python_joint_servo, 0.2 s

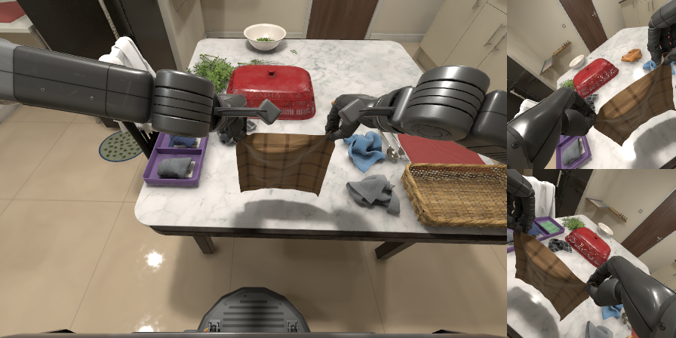R joints 78 62 -68 133 56 -74 63, 426 -173 290, 11 13 -98, 98 17 14, 0, tips 16 48 121, 18 57 126, 4 53 124, -13 50 122, -28 52 109. L joints 111 32 -104 127 54 -70 97, 427 26 290, 12 -13 -98, -97 17 -14, 0, tips 15 -51 121, 17 -59 126, 4 -50 123, -12 -49 121, -28 -52 109. Torso joints 317. Base. Head 0 52. Camera 78 -1 640, 60 0 -80, 0 -100 0
right.servo_j([1.363, 1.079, -1.189, 2.323, 0.979, -1.292, 1.106])
right.gripper.move(0.000)
right.move_thumb(0.016, 0.048, 0.121)
right.move_index(0.018, 0.057, 0.126)
right.move_middle(0.004, 0.053, 0.124)
right.move_ring(-0.013, 0.050, 0.122)
right.move_little(-0.028, 0.052, 0.109)
left.servo_j([1.936, 0.566, -1.823, 2.213, 0.945, -1.216, 1.689])
left.gripper.move(0.000)
left.move_thumb(0.015, -0.051, 0.121)
left.move_index(0.017, -0.059, 0.126)
left.move_middle(0.004, -0.050, 0.123)
left.move_ring(-0.012, -0.049, 0.121)
left.move_little(-0.028, -0.052, 0.109)
torso.move(0.317)
base.move(0.000, 0.000, 0.000)
head.move(0.001, 0.906)

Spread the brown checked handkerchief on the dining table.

right.move_thumb(0.019, 0.069, 0.109)
right.move_index(0.020, 0.038, 0.117)
right.move_middle(0.005, 0.047, 0.121)
left.move_thumb(0.019, -0.070, 0.110)
left.move_index(0.019, -0.038, 0.118)
left.move_middle(0.004, -0.047, 0.121)
head.move(-0.001, 0.904)
